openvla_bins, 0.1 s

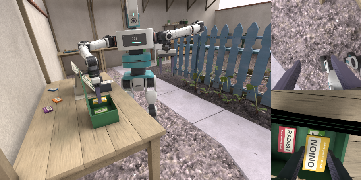R -244 64 922, 8 91 41, -37 -36 86, 55. L 244 -149 1080, 8 91 40, -100 5 7, 76. Base. Camera 510, -8 -91 -40

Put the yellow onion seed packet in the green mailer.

129 142 134 128 128 128 103 128 128 128 128 128 128 151 128 128 128
